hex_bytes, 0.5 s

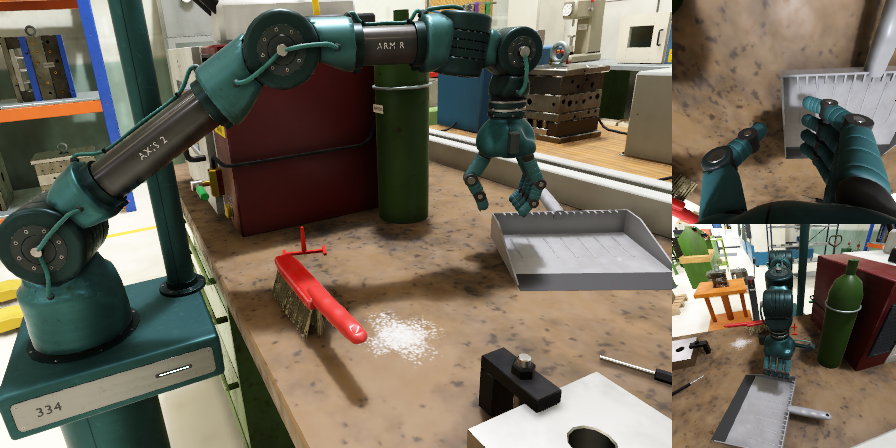R 274 281 794, 0 100 0, 99 0 -11, 42, tips 0 -31 144, 35 29 146, 12 29 146, -12 29 146, -35 29 146. Camera 1244, -2 36 93, 100 6 0

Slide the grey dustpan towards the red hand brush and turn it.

7BA80AAFE8027FF7B6C9C8008348048007B68018007B68018007B68018007B6801
